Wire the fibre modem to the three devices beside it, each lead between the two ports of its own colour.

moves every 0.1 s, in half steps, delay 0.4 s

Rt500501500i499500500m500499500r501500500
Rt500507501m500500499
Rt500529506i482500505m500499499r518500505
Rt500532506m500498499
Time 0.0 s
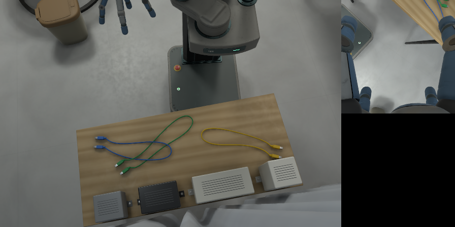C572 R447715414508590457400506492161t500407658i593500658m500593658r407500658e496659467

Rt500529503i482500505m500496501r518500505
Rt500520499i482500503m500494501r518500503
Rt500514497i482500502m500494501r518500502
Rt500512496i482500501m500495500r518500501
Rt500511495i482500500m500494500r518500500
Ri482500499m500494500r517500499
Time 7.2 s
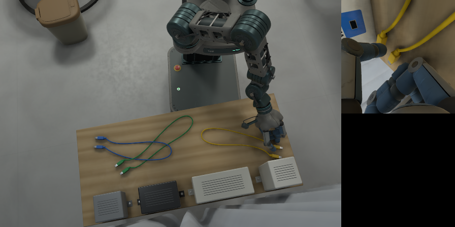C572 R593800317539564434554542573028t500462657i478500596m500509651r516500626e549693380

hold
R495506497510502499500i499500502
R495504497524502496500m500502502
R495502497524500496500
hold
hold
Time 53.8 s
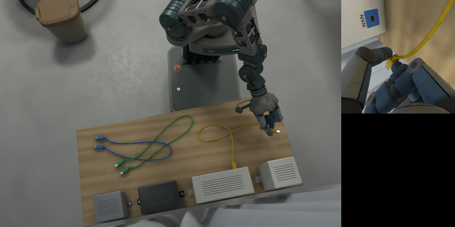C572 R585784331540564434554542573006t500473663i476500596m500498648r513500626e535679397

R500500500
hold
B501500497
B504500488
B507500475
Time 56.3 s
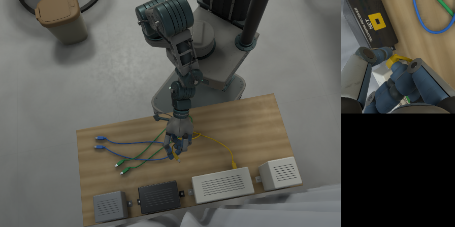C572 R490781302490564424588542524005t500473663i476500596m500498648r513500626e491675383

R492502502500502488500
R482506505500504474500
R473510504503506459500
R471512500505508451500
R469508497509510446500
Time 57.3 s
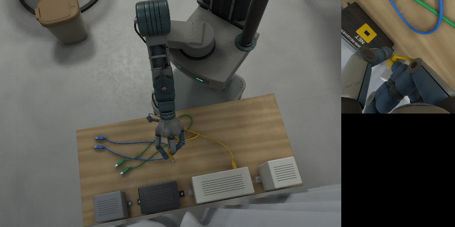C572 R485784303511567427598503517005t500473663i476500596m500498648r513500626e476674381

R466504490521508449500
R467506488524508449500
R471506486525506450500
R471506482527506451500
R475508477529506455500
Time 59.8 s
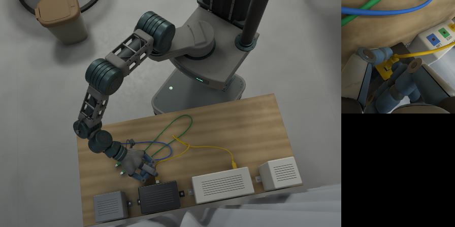C572 R469790282574554460548416475005t500473663i476500596m500498648r513500626e433712353

hold
hold
Rt500512496m500498499
Rm500497499
Rt500512496
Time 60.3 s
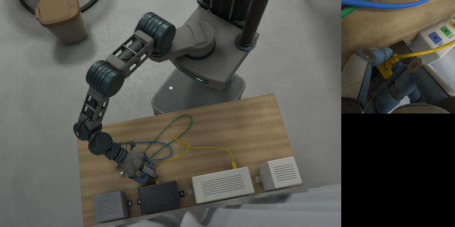C572 R469790281574554460547416475005t500473663i476500596m500497647r513500626e433713352

Rt500512495
hold
Rm500495497
hold
hold
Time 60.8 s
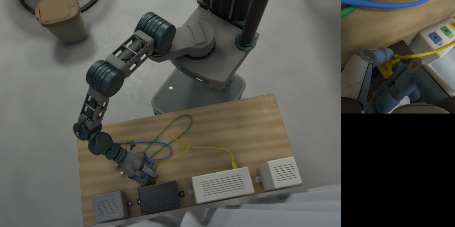C572 R469790281574554460547416475004t500475663i476500596m500498648r513500626e433713352

hold
R502502494500500500500
R501504491
R500504488
R501502487
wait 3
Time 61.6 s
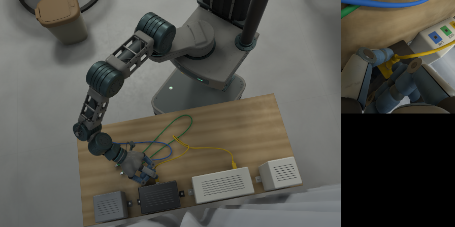C572 R469790280575553460547415475004t500476662i476500596m500498648r513500626e433713352

hold
R503502499498506499500
R503502499498512499500m500497498
R502502501497514501500
R502502501497512501500m500496498
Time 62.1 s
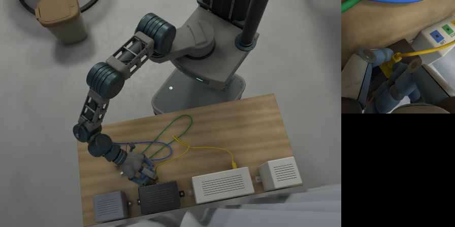C572 R469790279574553460547415475004t500476662i476500596m500499648r513500627e433714351

R500502500498508499500
R501500498500504500500
hold
hold
hold
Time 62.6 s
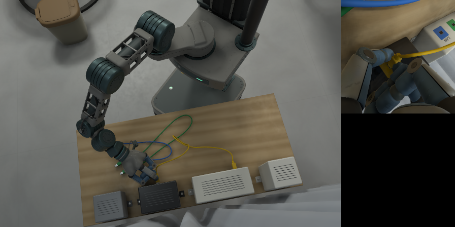C572 R469790279571552452544415472005t500476662i476500596m500500649r513500627e434711353

R499502497
hold
R498502496500500496500
R499502494500500493500
R500500493499500502500
R502500494499500513500e515480507
R502500494500500507500
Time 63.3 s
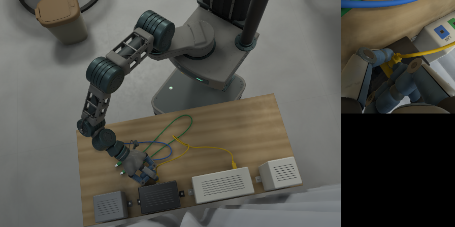C572 R469790279570552451544415472005t500476662i476500596m500500649r513500627e434710354

R500502493500500496500
R500502493
hold
R502500494499500502500
hold
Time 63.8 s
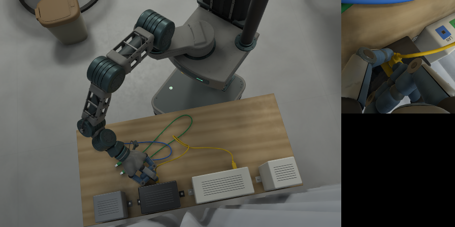C572 R468790279570553452545415472005t500476662i476500596m500500649r513500627e434710354

hold
R502500497
R501500498
R500500500
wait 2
Rt500496499m500501500
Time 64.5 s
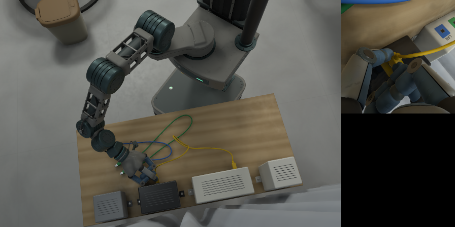C572 R468790278571552452544415472005t500476662i476500596m500500649r513500627e434712354

Rm500501500
R500500500t500496499m500500501
Rt500496499m500500501
Rt500496499
Rt500495500
Rt500493501
Rt500492501
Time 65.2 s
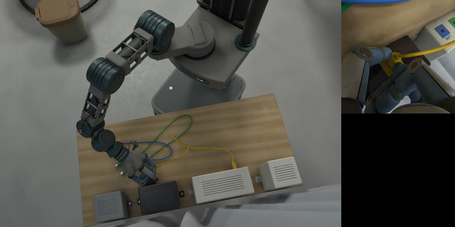C572 R468790278571552452544414472009t500472661i476500596m500500649r513500627e434711354

Rt500493501
Rt500496500
hold
hold
hold
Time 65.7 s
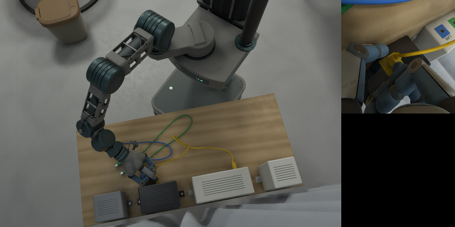C572 R468790279570552452544415472018t500463661i476500596m500500649r513500627e434711354

R503498509
R506498520
R506498528
R504500527t500502499
R504502517t500505498
R502502508t500506498
Rt500505498
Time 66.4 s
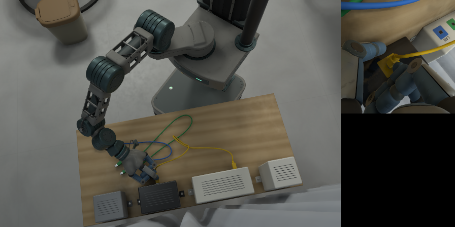C572 R469790280570552452544415472022t500459661i476500596m500500649r513500627e434710355

hold
Rt500502499
hold
hold
Rt500509503m500496497
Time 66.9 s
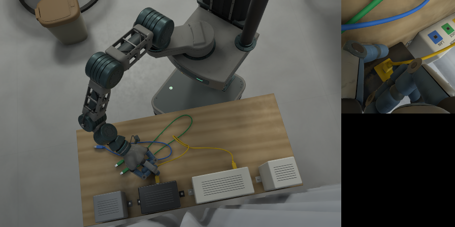C572 R470790284570552452544414472016t500465659i476500596m500500649r513500627e433708357

hold
Rt500512501
R499500502t500515497
Rt500514496
Rt500520493
Rt500521491
Rt500523488m500495497
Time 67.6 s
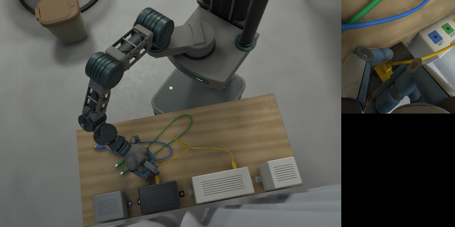C572 R470790284570552452544415472004t500476661i476500596m500499648r513500627e434708357

R501498498t500526485m500491495
Rt500525484m500490495
hold
hold
R500500493
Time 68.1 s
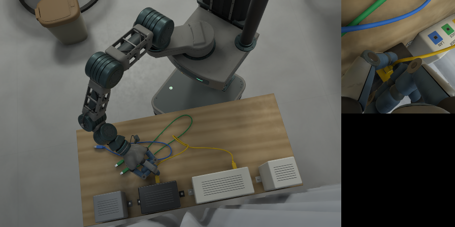C572 R469791285570552452544415472000t500485660i476500596m500501649r513500627e433708358

R500502486
R499504480
R499504476t500504497m500492496
R501504472t500506496m500491496
R503504473t500510494m500491496
R495500475t500517491m500491496
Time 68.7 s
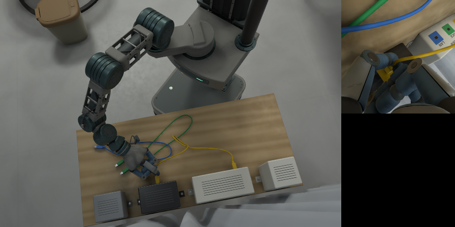C572 R469791284571552452544415472000t500486659i476500596m500500649r513500627e433709357

R489498476t500522488
R491500477t500524488
R494502477
R494502477
hold
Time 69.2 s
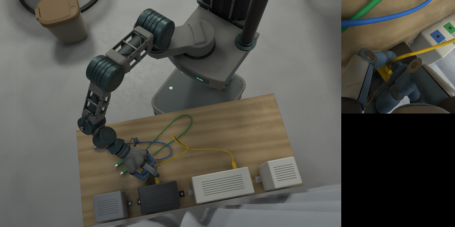C572 R469791282571552453544415471000t500482659i476500596m500497647r513500626e433711355

hold
R495502485t500504499m500499500
R498500492
R499500497m500499499
R500500500
hold
R501500498t500505498
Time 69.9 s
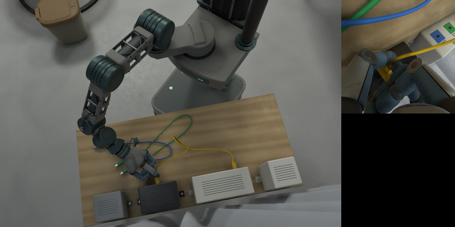C572 R469791282571552453544415471000t500482660i476500596m500497648r513500626e433711355

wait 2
Rt500496499m500496498
hold
Rt500496499
Rt500496499m500498499
Rt500496499
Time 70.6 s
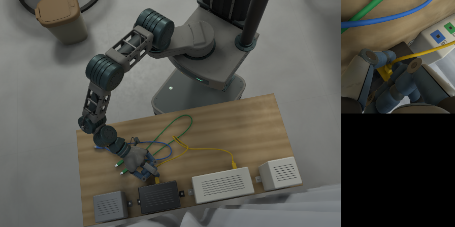C572 R469791283570552452544415472000t500481661i476500596m500498648r513500626e433710356

Rt500496499m500499499
Rt500496499
Rt500496499
Rt500496499
Rt500495499
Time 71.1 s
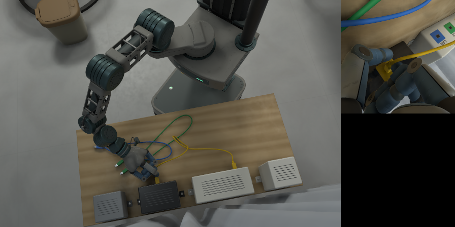C572 R470791283570552452544415472005t500474659i476500596m500497647r513500626e434710356

Rt500494499
Rt500493500
hold
R486494510
R463482531
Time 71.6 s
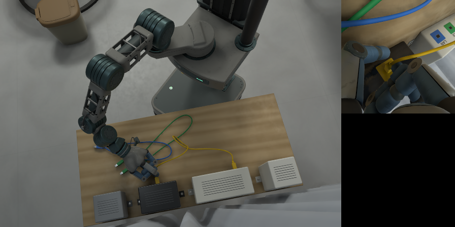C572 R469791283570552452544415472012t500467657i476500596m500498647r513500626e434710356

R451464550
R460444555500500500500
R476432551
R486426548
R491440537
